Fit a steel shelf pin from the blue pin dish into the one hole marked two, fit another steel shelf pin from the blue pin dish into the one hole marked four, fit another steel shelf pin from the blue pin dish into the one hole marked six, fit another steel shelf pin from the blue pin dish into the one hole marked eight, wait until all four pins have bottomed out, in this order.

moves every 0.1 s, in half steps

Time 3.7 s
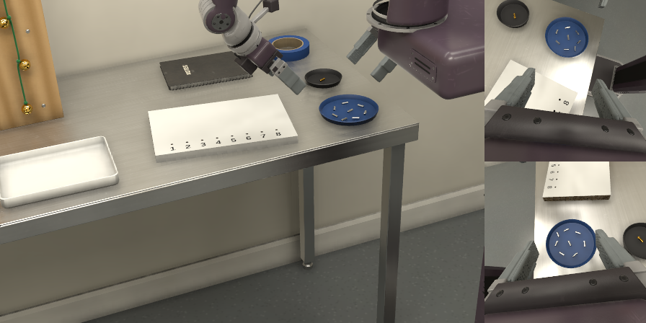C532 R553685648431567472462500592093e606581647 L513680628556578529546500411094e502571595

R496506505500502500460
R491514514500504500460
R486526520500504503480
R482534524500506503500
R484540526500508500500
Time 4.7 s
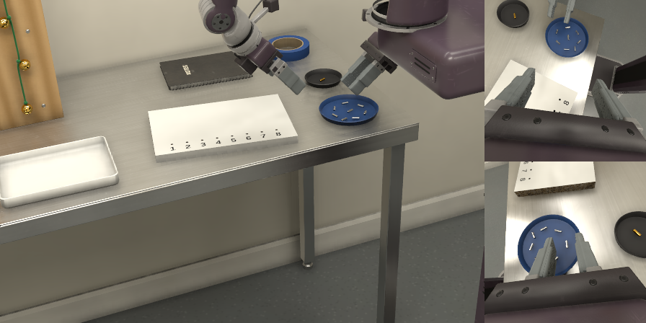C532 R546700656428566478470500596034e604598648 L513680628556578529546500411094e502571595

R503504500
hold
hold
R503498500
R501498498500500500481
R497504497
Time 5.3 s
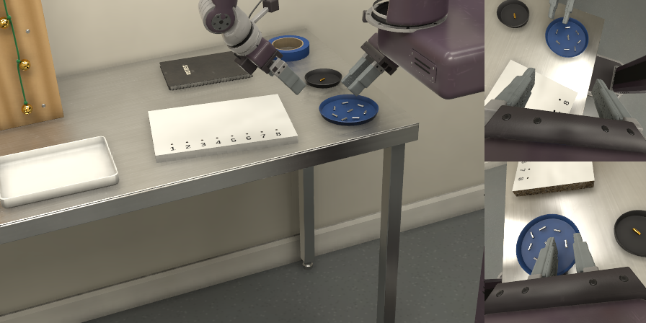C532 R546700656428566478471500596015e604598648 L513680628556578529546500411094e502571595

R492512494
R489516494
R491516495
R494516495
R497516495
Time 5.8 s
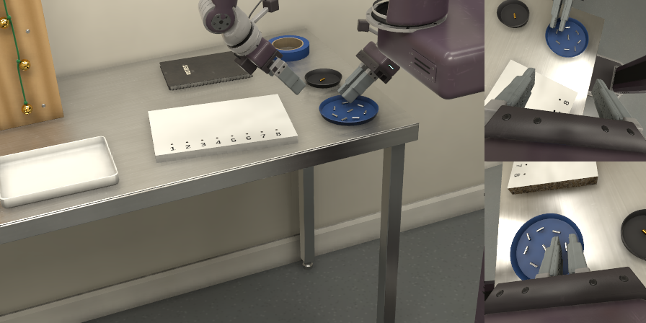C532 R544705655428566478471500596015e602603647 L513680628556578529546500411094e502571595

R500512497
R501508498
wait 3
R503498500
hold
hold
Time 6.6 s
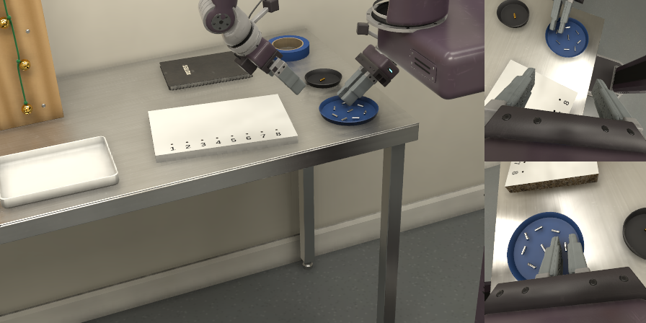C532 R543707655428566478471500596015e602605647 L513680628556578529546500411094e502571595

R503498497500500500496
hold
R501498498500500500497
hold
R503498500500500500497
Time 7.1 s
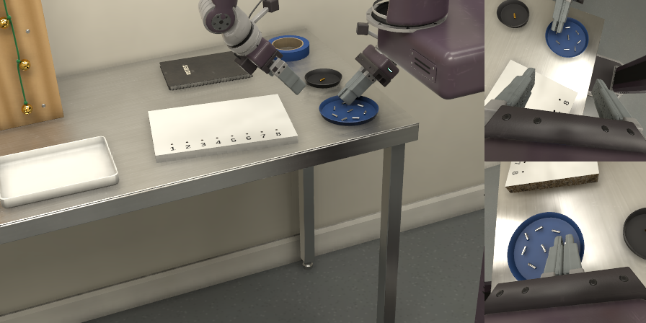C532 R543707655428566478471500596005e602605647 L513680628556578529546500411094e502571595

hold
hold
R501498498
hold
R501498498499500502506
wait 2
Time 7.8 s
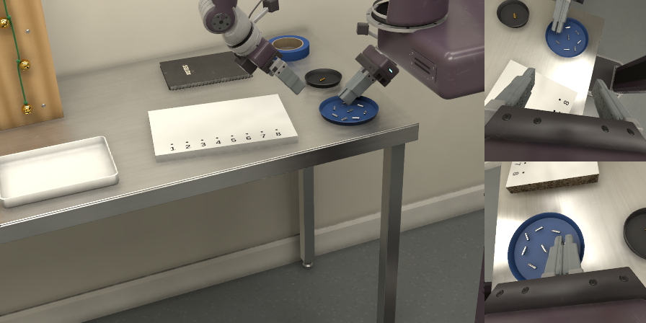C532 R543707655428565478471501596004e602605647 L513680628556578529546500411094e502571595

hold
hold
R503486500 L510506503503500497500
R503472497 L519518508505500494500
R502456488500496500500 L531530513505500491500
R501444480500490500500 L542538519505500491500
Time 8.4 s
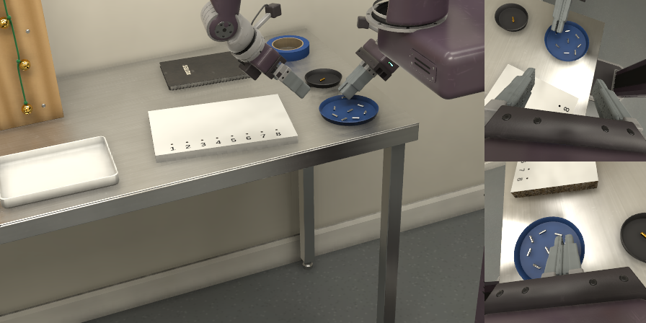C532 R543701654428565478471500596004e602600647 L516683630560574530546500411094e501576596

R503442471499486502500 L548540524506500489500
R504450461499484502500 L552536525508498491500
R504464461499482502500 L554530526508498491500
R503478466499482502500 L552524525506500489500
R504486477497486503500 L543514520505500491500
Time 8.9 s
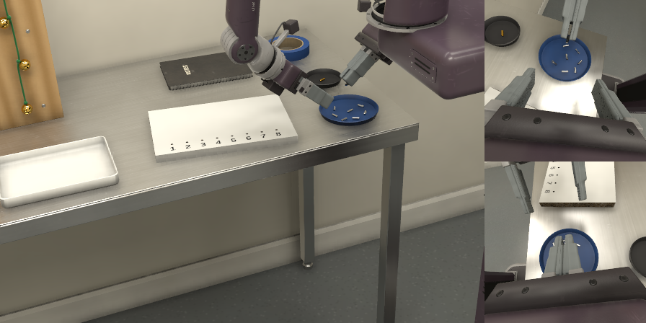C532 R544691646431565469459500591004e600589645 L528692636566567534546500411094e505588603

R503492487499492502500 L533506517504498495500
L522502511
R501498496500498500500 L515498504
hold
L503498500
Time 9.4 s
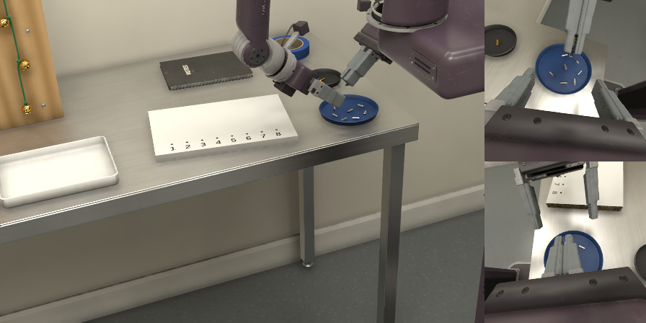C532 R543690644432564465454500589004e600589645 L535694639568565535546500411094e507590605

hold
hold
L513498503500500500460
L523500506500500500460
L528500507500500500460
L529500509500500500460
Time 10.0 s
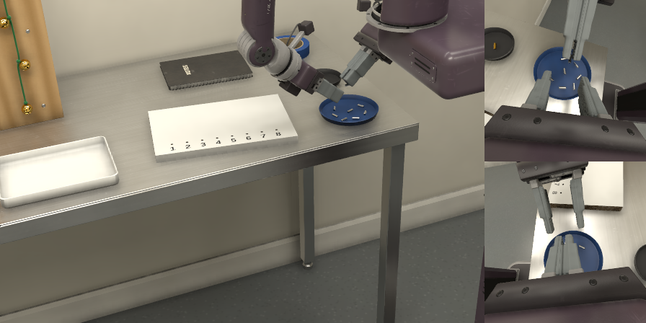C532 R543690644432564465454500589004e600589645 L538694640568565535546500411045e509590607

L528500510500500500468
L525500510
L518498507
L510498503
L507498501
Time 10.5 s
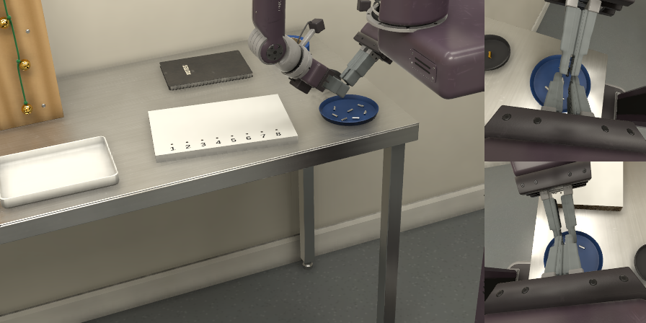C532 R543690644432564465454500589004e600589645 L543695643568565535546500411013e513590609

hold
hold
L501498498
L501498498502500501497
hold
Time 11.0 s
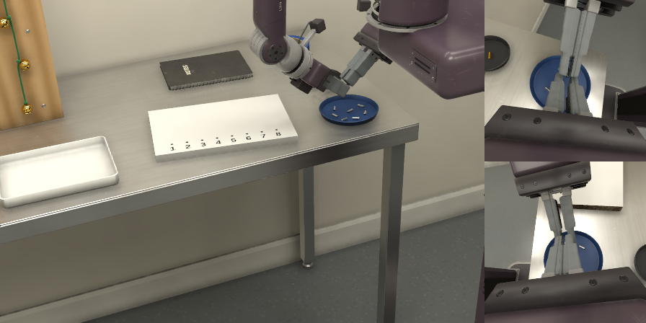C532 R543690644432564465454500589004e600589645 L543695643568565535546500411010e513590609

L501498498500500500497
hold
L503498500500500500497
hold
hold
hold
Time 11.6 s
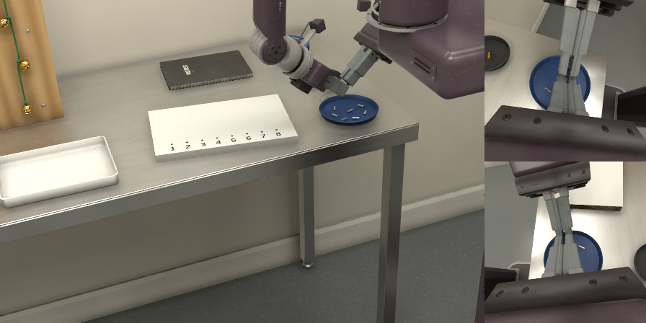C532 R544690644432564465454500589004e600589645 L543695643568565535546500411004e513590609

R501498498500500500530
L501498498500500500506
hold
hold
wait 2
R515498504 L492498494
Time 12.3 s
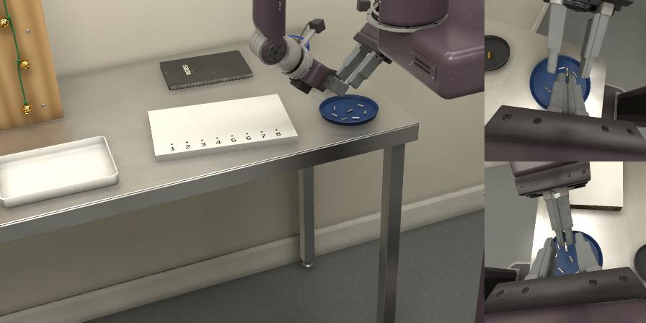C532 R543690644432565465454500589034e600589645 L543695643568564535546500411004e513590609

R522500511 L479498488
R524508515 L463496479498498509500
R520516517500498500500 L446496474496496520500
R511524512501492498500 L438494472494496529500
R501532506503482497500 L436492470490494534500
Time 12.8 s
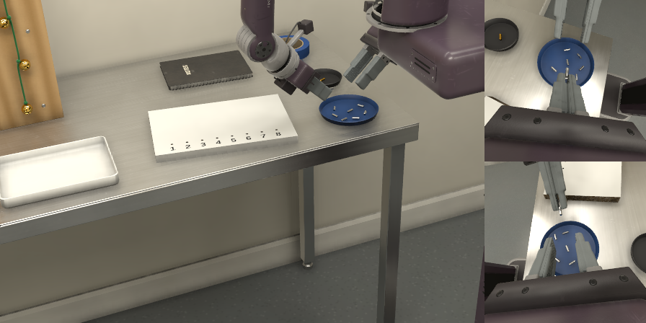C532 R548693647433565463452500588034e603592648 L532694637559573535548504412004e508585604

R497534500504474495500 L435492472489492535500
R501530498505470494500 L436492473489492535500
R504520498505474494500 L435492475488492537500
R504512498505482497500 L435490475488490537500
L435490475486490535500
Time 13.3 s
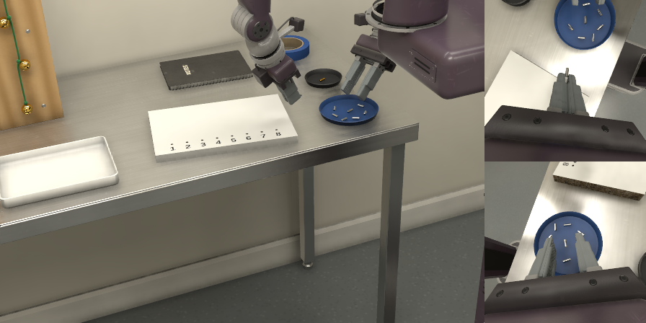C532 R547700648446569452434500575034e600600649 L515693631533589532552511415004e509573599

R503500497500498500500 L436490473483490533500
L437490476483490533500
L435490478482488532500
L435490478480488530500
L435488478480488530500
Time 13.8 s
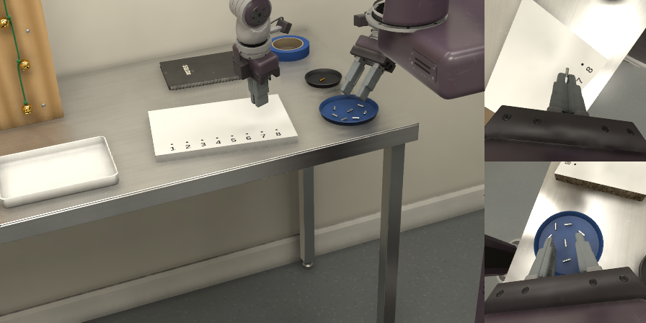C532 R547701647447569451432500574034e600601649 L498690625504598521557515419004e510567599

L437490479479490529500
L436490480477490528500
L436492480475490526500
L437492479474490525500
L438494477471490525500
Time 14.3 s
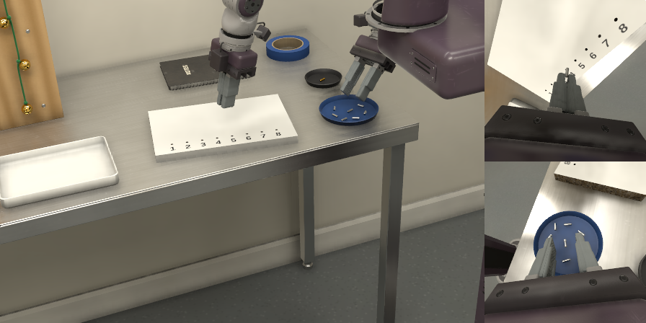C532 R547701648447569451433500574034e600601649 L478688620477597498561513422004e504565608

L438496477470492524500
L438498477470492524500
L441502480470494524500
L444506482468494523500
L449512486468496523500
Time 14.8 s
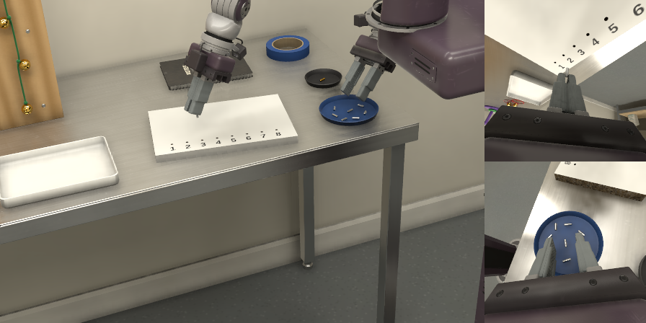C532 R547700647447569451433500574034e600601649 L463689615460588473564505424004e503575612

L465516492475498518500
L481516495484498513500
L494512498492500506500
L501506498
L503502500
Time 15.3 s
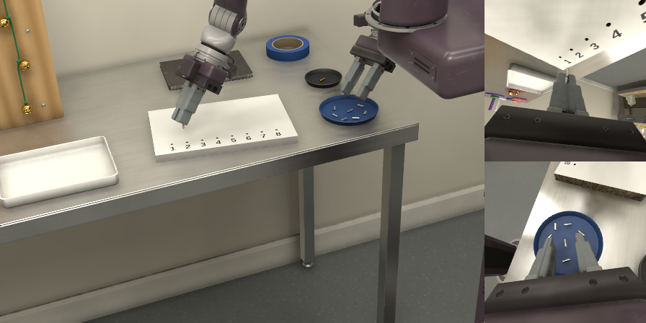C532 R547701648447569451432500574034e600601649 L456693613452577458566500424004e503585615

hold
hold
hold
L504506498
L507516501
